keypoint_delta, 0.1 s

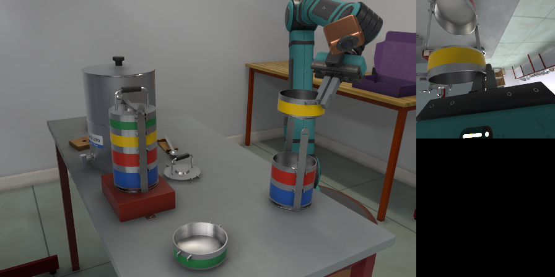R 263 206 817, -45 73 -51, 74 0 -67, 5. Camera 481, 1 34 94, 100 -2 0

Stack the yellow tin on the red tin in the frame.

R497505500504500497498500503
